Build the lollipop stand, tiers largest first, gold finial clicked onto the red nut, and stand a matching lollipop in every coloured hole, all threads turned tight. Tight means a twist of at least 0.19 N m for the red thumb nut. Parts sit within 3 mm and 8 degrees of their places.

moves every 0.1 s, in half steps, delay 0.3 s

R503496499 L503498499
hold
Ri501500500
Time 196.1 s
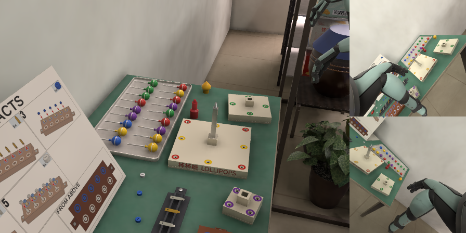C532 R606581495500600500408500539080t513490603i520589604m505590605e678582515 L582580412500600500592500461080t513510603i520411604m505410605e592570337

Rm501500500
Ri502500500m502500500
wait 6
Li501500500
Lm501500500
Li502500500m502500500
hold
hold
hold
hold
hold
B503500502
B512501508
B523502515
B534502522
R486504502 L486502502 B544503529
B552504534
B557505538
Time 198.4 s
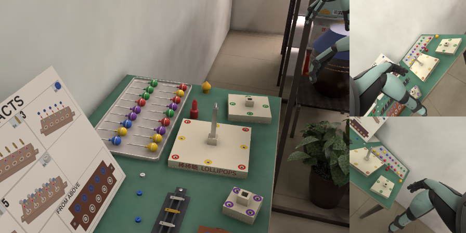C532 R598580494499600500407499536080t513490603i520589604m505590605e665582517 L578580410499600500593501464080t513510603i520411604m505410605e587571336

B560506540
B561506540
B559506539
B556505537
B550504534
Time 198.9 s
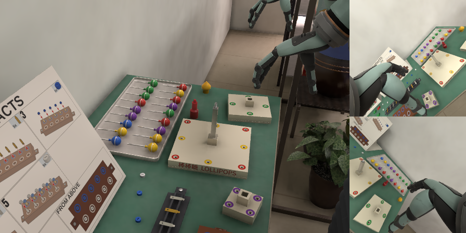C532 R560581491500600500403500525080t513490603i520589604m505590605e628582521 L550580405500600500597500476080t513510603i520411604m505410605e572570333

B543503529
B534503522
B523502515
B512501508
hold
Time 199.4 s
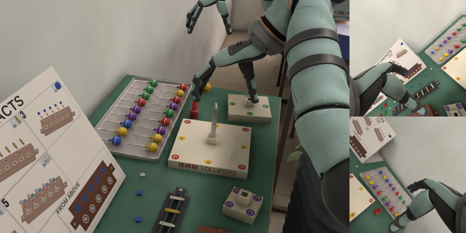C532 R521581481500600500401500511080t513490603i520589604m505590605e585582521 L522581395500600500599500490080t513510603i520411604m505410605e554570326

hold
hold
hold
hold
hold
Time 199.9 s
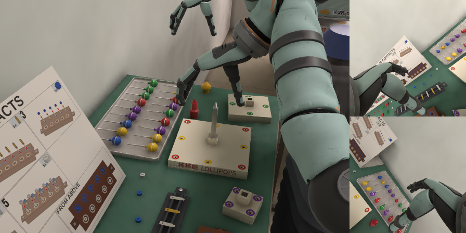C532 R514581478500600500400500508080t513490603i520589604m505590605e576582520 L518580392500600500600500492080t513510603i520411604m505410605e551570324

hold
hold
R508498501500498500500i500499500
R522512505500484500500t500506501i500491501m500494500
R534528511500470500500t500511501i500486501m500488500
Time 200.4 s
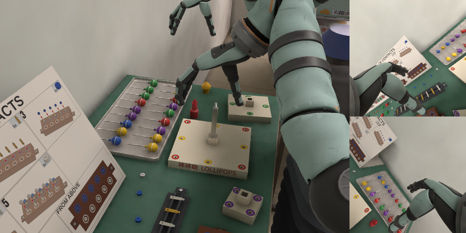C532 R513581478500600500400500508080t513490603i520589604m505590605e576582520 L517580392500600500600500492080t513510603i520411604m505410605e551570324

R542534514499464502500t500512501i500487500m500488500
R544534515499462502500t500512500i500488500m500488500
R542534514500462500500t500511500i500490500m500488500
R542536514500462500500t500511500i500495500m500489500e569516507
R543536513500464500500t500505500i500496500m500495500e568514504
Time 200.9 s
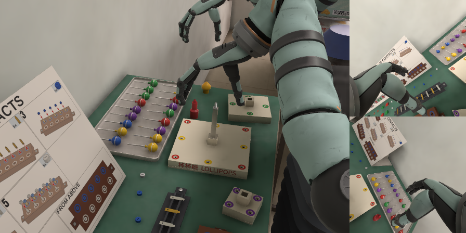C532 R519586480500600500401500489065t513500605i520575605m505579605e587586523 L517580392500600500600500492080t513510603i520411604m505410605e551570324

R543536513500464500500t500504500m500497500e564508505
R542534514500462500500t500503500i500497500m500498500e559504505
R542536514501462498500t501513498i500493499m500493498e556500503
R542536514500462500500t500502500i500499500m500498500e551498503
R543534513500462500500t500498500i500502500m500501500e549496504
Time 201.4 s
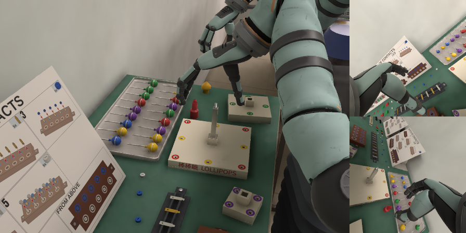C532 R532598485499600499413499451041t513512605i520565605m505566605e610591526 L517580392500600500600500492080t513510603i520411604m505410605e551570324

R543536513502462501500e542496504
R542536514502464501500e539494502
R542536514501464498500e534494502
R541536512501462498500t500499500
R541538512500462500500
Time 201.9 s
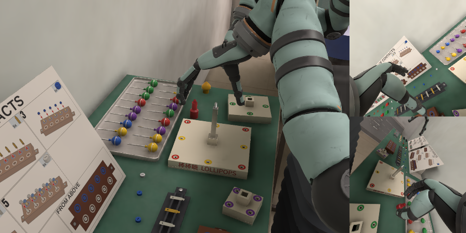C532 R542608488499600500433499426036t513515604i520564605m505564605e621590526 L518580392500600500600500492080t513510603i520411604m505410605e551570325

R538538513500464500500
R536538512500464500500
R535542509500464500500e510500498
R527546508500468500500e504506491
R516544503502476501500e498508490
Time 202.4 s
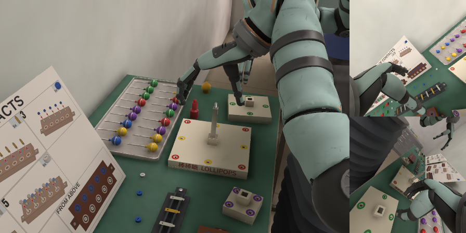C532 R553619492500600500463499407038t513514604i520565605m505565605e629588527 L518580392500600500600500492080t513510603i520411604m505410605e551571325

R509524500502486501500e496506494
R504506500
hold
hold
hold
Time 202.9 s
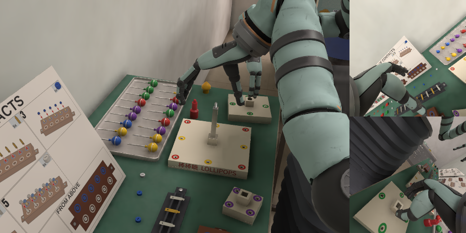C532 R559630494500600499488499401038t513514604i520565605m505565605e631589525 L517580392500600500600500492080t513510603i520411604m505410605e551571325

hold
R501494498
R501492498
hold
hold
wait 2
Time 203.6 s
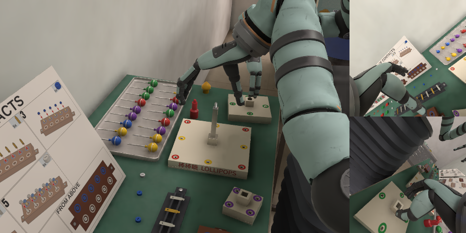C532 R559630494500600500489500401038t513514604i520565605m505565605e631589526 L517580392500600500600500492080t513510603i520411604m505410605e551570325

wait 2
R500514500501500498500
R498530499
R498532499
R500528500t500503500i500498500m500498500
R503518499t500508500i500492500m500492500
R503508499t500512500i500488500m500489500
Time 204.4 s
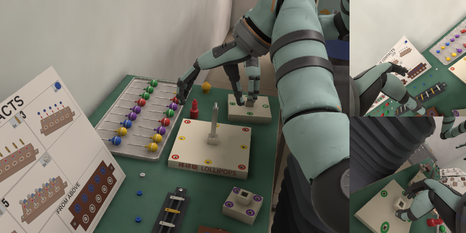C532 R559636494501600500489500401038t513514604i520565605m505565605e630591523 L517580392500600500600500492080t513510603i520411604m505410605e551570325

Rt500506500i500494500m500494500
Rt500506499m500498499
Rt501512496i499496498m500496498
Rt502519494i499492498m500492497
Ri499491497
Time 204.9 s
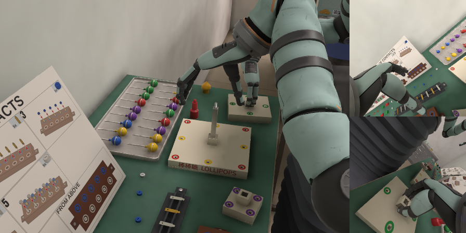C532 R559639494501600500489500401021t513523604i520557605m505557605e630592522 L518580392500600500600500492080t513510603i520411604m505410605e551570325

R501490498i499490497m499490496
R502464496t501517494i499490497e498492510
R499436493t501518494m499491497e494484524
R488420477m500491497e476480533
R476412461500502500500e457482533
R467414448500504500500e440488526
R462424439
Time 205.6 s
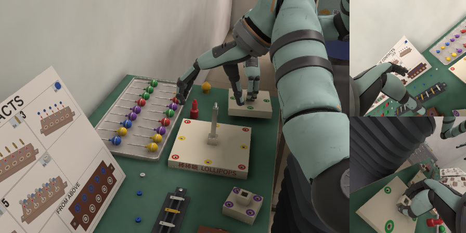C532 R558632493500600500489500401019t513524604i520556605m505556605e629590525 L517580392500600500600500492080t513510603i520411604m505410605e551570325

R460430434498504499500
R459432431
R458436428499504502500e406496489
R457440426499504502500e403496476
R453446424e401492471
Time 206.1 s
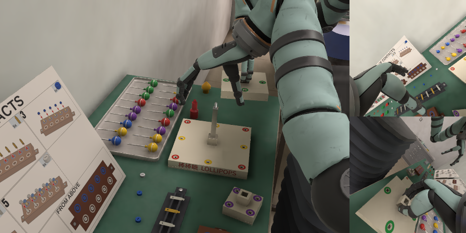C532 R549610479501600501486501401019t513524604i520556605m505556605e612586531 L517580392500600500600500492080t513510603i520411604m505410605e551570325

R452454421498504499500e404490461
R451472419e416498447
R452494421499504502500e434508437
R466522443
R483540470
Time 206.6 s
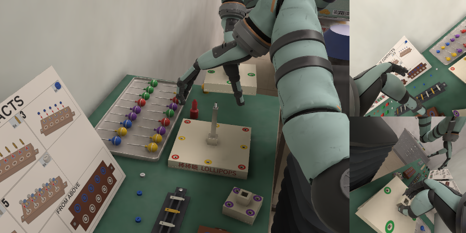C532 R535596458501600501482501402019t513524604i520556605m505556605e584583525 L517580392500600500600500492080t513510603i520411604m505410605e551570325

R496530489
hold
hold
hold
hold
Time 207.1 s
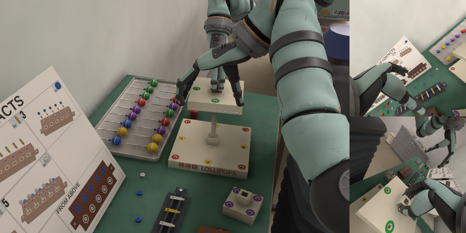C532 R527601445501600501481501402019t513524604i520556605m505556605e577587514 L517580392500600500600500492080t513510603i520411604m505410605e551570324

hold
hold
hold
hold
R504502502499504502500 L503496528500504500500t500498501i500505501m500503500
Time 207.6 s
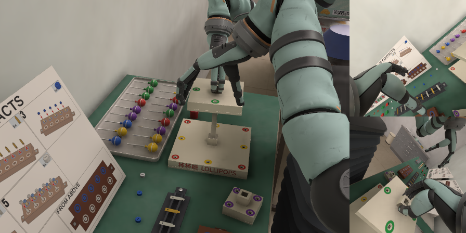C532 R527601446500600500481500402019t513524604i520556605m505556605e577587514 L517580392500600500600500492080t513510603i520411604m505410605e551570324

R504510502498506504500 L505498557500508500500t500492501i500511501m500508500e460478535
R502522501 L505498577500512500500t500488501i500514501m500512500
R502534501 L507500587500512500500t500489501i500511500m500512500
R502552501t503518494e531524481 L513512587502512501500t500491500i500511500m500512500
R502564501e537528475 L523528576502514501500t500495499i500509500m500512500
R504564500e534526478 L533548543502514501500t500497498i500504500m500505500
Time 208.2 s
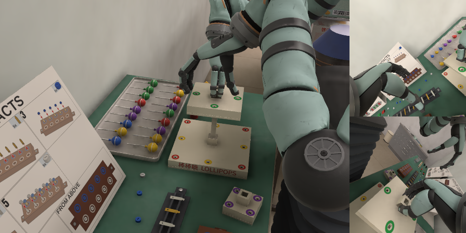C532 R527606446499600500478499402019t513524604i520556605m505556605e580590513 L518581405500600500599500486068t513502604i520424606m505420605e544567332

R504562500e529520480 L541566507502514501500t500492499i500503500m500505500
R503550499e523514484 L541570477502514501500t500499500i500503500m500502500e560548455
R503536499 L539568458500514500500t500492500i500506499m500506499e563532434
R503522499 L536568448500514500500t500496500i500501500m500502500e558514421
R502510501t501514496i499493498m499493497 L535566446500514500500t500494500i500502500m500503500e556498415
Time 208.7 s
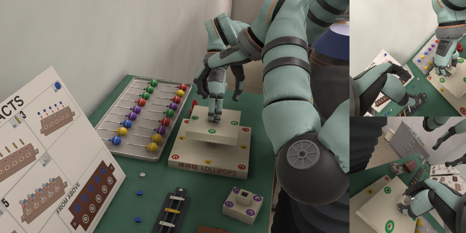C532 R527624446499600499478499402018t513524604i520556605m505556605e590597506 L526596416500600500596500472044t513491604i520434606m505433605e550579339

R502502501t501505499i500498499m500497499 L533564447500514500500t500499500i500498500m500499500e553488421
R502498501500502500500t500499500i500501500m500501500 L532566449500514500500i500498500e553480427
Rt500499500i500501500m500501500 L530568452500512500500e548480436
R502494501t500498500i500502500m500502500 L526566457500512500500
R502472501t500498500i500502500m500502500 L518560471501510498500
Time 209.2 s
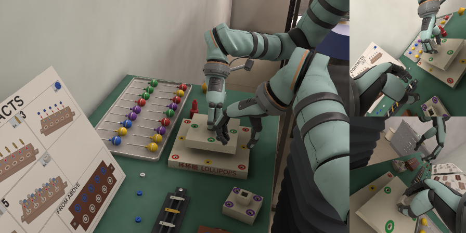C532 R527628446499600500478499402020t513524604i520556605m505556605e591598505 L535613403500600500592500460037t513486605i520436605m505436605e562580322

R503446499t500494500i500505500m500505500 L511550485501506498500
R507428499t500494500m500505500 L507528494
R517420501t500495500e476482524 L503506499
R542432499i500502500e496488524
R565454496e518496523
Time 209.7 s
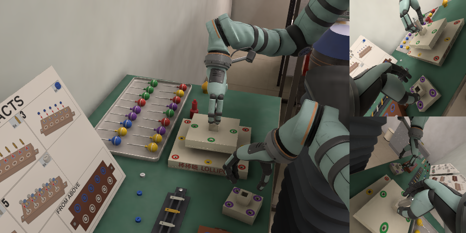C532 R528618446499600500477499403031t513518604i520562605m505562605e588595509 L540630394500600500588500452039t513487605i520435605m505435605e573576310

R579480496e540506518
R583504496e559514511
R572518495e564516505
R556522497e557514499
R531514499
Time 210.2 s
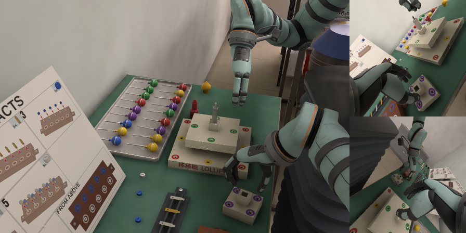C532 R542608445498600500477499403035t513516604i520564605m505564605e591594513 L540630394500600500588500452039t513487605i520435605m505435605e573576310

R509504500
hold
hold
hold
hold
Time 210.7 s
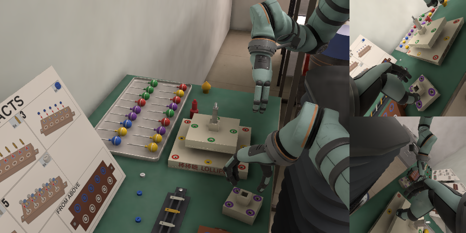C532 R552612444499600500477499403035t513516604i520564605m505564605e603597514 L540630394500600500588500452039t513487605i520435605m505435605e573576310

L504496502
L504494502
hold
hold
hold
R505494528 L498512499
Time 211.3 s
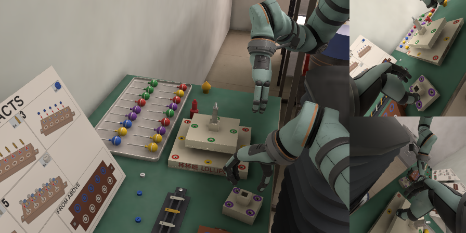C532 R552612444499600500477499403035t513516604i520564605m505564605e603597514 L540630394500600500588500452039t513487605i520435605m505435605e573577310

R507490558 L496526500
R508490576e536474551 L499530502
R507490587e544468553 L502528501t500497500i500503500m500502500
R509488592e545462555 L502518501501500503500t500491500i500509500m500508500
R509488592e544460553 L502508501t500488500i500512500m500511500
R507488591e545460546 L503502499t500494500i500506500m500506500
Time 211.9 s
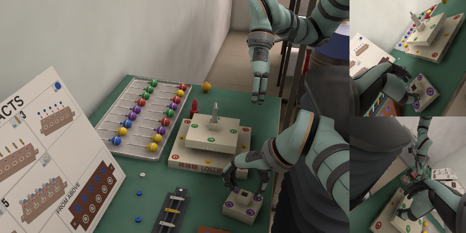C532 R553611455499600499477499403035t513516604i520564605m505564605e608593522 L539635394500600500588500452039t513487605i520435605m505435605e574578311

R506488588e542460539 Lt500494498i500503499m500502499
R506488579e536464532 Lt501487496i499505498m500504498
R506492564 Lt502481494i499509497m500508497
R504494535
R502496510 L500492500t502482494i499511497m499509497
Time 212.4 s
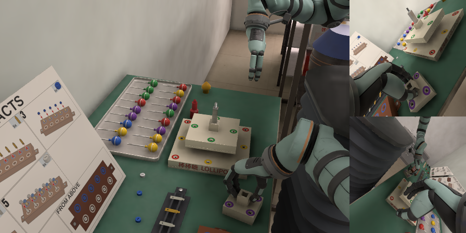C532 R555608480499600499477499403035t513516604i520564605m505564605e621582535 L539638394499600500588501452022t513478605i520444606m505443605e575579311

L499464502
L499434508e477484498
L493422530500494500500i498510497
L489420554500488500500
L486424570500486500500
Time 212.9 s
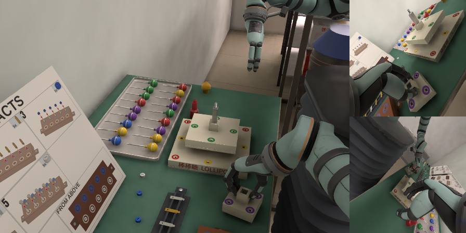C532 R556607489499600499477499403035t513516604i520564605m505564605e624578538 L539633395499600500588501453019t513476604i520445605m505444605e573577311

L482430580500486500500e453540600
L479438585498486499500e455536614
L480442588500486500500e467532623
L480444588499484502500e476524627
L481448586499484502500e482516628
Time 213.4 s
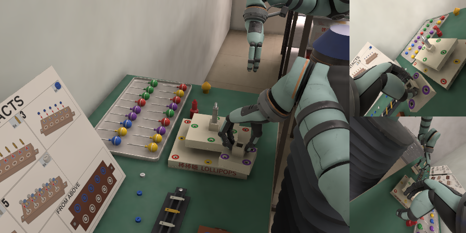C532 R556607489499600500477499403035t513516604i520564605m505564605e624578538 L536615410500600501592501462019t513476604i520445605m505444605e564585327

L480452588499486502500e488504624
L481460586501486503500e491492612
L486486566501490503500
L490510542501492503500
L494512517
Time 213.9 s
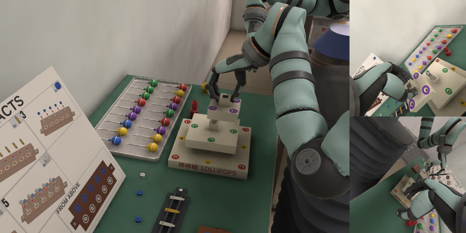C532 R556607489499600500477499403035t513516604i520564605m505564605e624578538 L529600438500600499597500477019t513476604i520445605m505444605e557589369

hold
hold
L503498497
hold
hold
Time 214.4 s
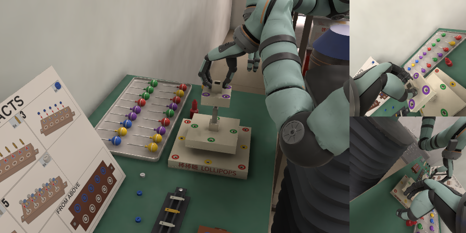C532 R556607489499600500477499403035t513516604i520564605m505564605e624578538 L527601446499600500598501482019t513476604i520445605m505444605e556588374

hold
L502498496
hold
hold
L502496496
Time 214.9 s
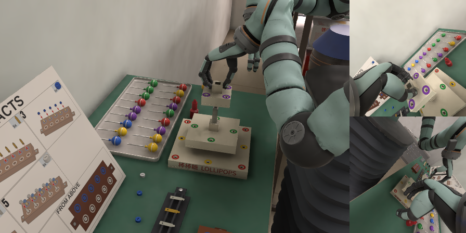C532 R556607489499600500477499403035t513516604i520564605m505564605e624578538 L527601446499600500598501481019t513476604i520445605m505444605e556588374

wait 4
Lt501482494
hold
hold
R474508495500510500500t500499500m500501500 L503502499
R445520491500518500500 L503510499
R426526489500522500500e448536470 L501522498
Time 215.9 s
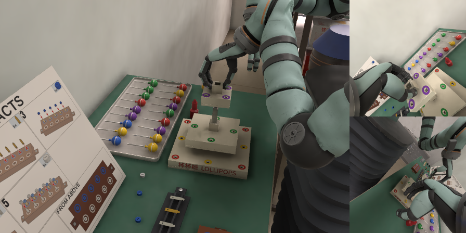C532 R556607489499600500477499403035t513516604i520564605m505564605e624578538 L527601446499600500598501481019t513476604i520445605m505444605e556588373

R414530487500526500500e442540463 L501534498
R411532488502528501500e441536460 L501542498
R414534487502528501500e445532456 L502544496
R416540486502528501500e449530453 L503536497
R422544489501528503500e454528451 L503526497
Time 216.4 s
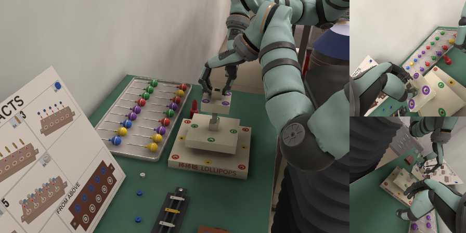C532 R540614487500600499462499408036t513515604i520564605m505564605e613585532 L527606446499600500598501481019t512476604i520445605m505444605e556588371

R447546491501522503500e473524457 L502518496
R469544495501514503500e489520466 L503510499t501487496i499508498m500507498
R488526497 Lt500495499i500503499m500502499
R499506497502502501500 L503498499500502500500t500501500i500499500m500499500
Lt500501500i500498500m500499500
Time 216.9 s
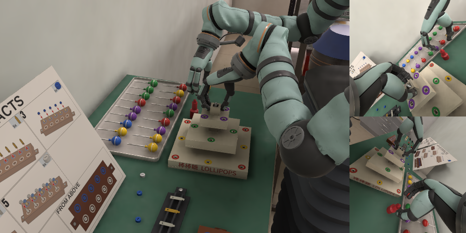C532 R519626485501600499440500420036t513515604i520564605m505564605e600593521 L527616446499600500598501481019t512476604i520445605m505444605e555588368

L502494496t500502500i500498500m500498500
L503468493t500502500i500498500m500498500
L510442487t500506500i500495500m500494500e503500503
L529436469i500495500m500495500
L547442449
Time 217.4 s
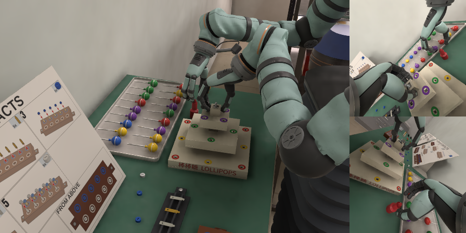C532 R517630485500600500438500421036t513515604i520564605m505564605e600594518 L527616446499600500598501481024t512478604i520442605m505442605e555588368

L552462442t501503500i500498500
L545480448
L527492468
L509496489
R500498500
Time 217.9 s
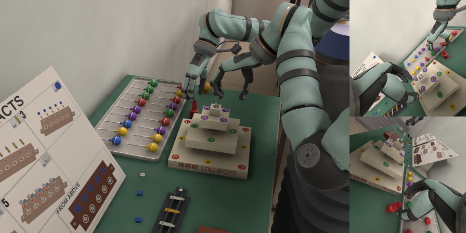C532 R517630485500600500438500421036t513515604i520564605m505564605e600594518 L536603437499600501598501480034t512484604i520437605m505437605e563594365

L501498498
R503500499 L499498493
R501512498 L485492469e483492468
R499526497 L466486443
R499540497 L450482425
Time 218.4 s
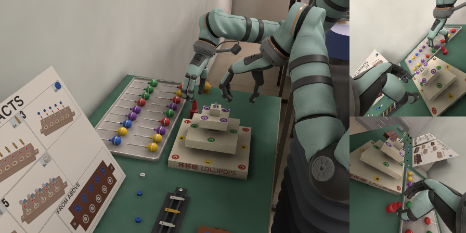C532 R517630485500600500438500421036t513515604i520564605m505564605e600594518 L539602433499600500598501481036t513485604i520437605m505437605e567596364

R502548496 L444480415
R503542497 L449482422e478468418
R503530499t500503500i500498500m500497500 L459484435
R503516499t500508500i500492500m500492500 L477488463
R502506501t500512500i500489500m500488500
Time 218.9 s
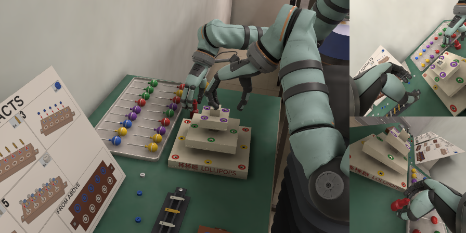C532 R517639485500600500438500421036t513515604i520564605m505564605e600596515 L528599417499600500598501480036t513485604i520437605m505437605e562592349

R502500501t500502500i499499500m500499500
Rt501509498i499497499m500496498
Rt501515495i499493498m500494497
Rt502519494i499490498m499490497
hold
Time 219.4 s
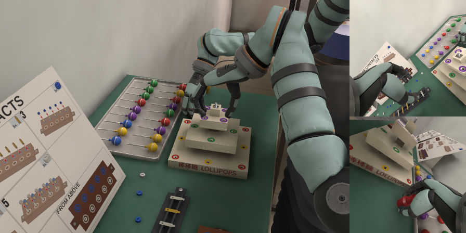C532 R517644485500600500438500421021t513523604i520556605m505556605e601597513 L522597409499600500598501480036t513485604i520437605m505437605e560588340

R501492498t501513496i499492498m500493498
R502464496t501510497i499494498m500495498
R503434493500498500500t501511497e498494514
R508424477500486500500t501512496i499493498
R513424462500472500500t501514496m500494498
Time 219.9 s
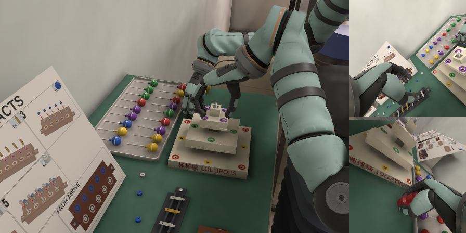C532 R517644485500600500438500421017t513526604i520555605m505555605e601597514 L522597409499600500598501481036t513485604i520437605m505437605e560588340

R514428449500464500500t501516495i499491498m500493498
R515434443500462500500t501517494m500493497
R517438438498462499500t501518494i498490497m500491497
R519440434498462499500t502518494
R520444432498462499500e449482492
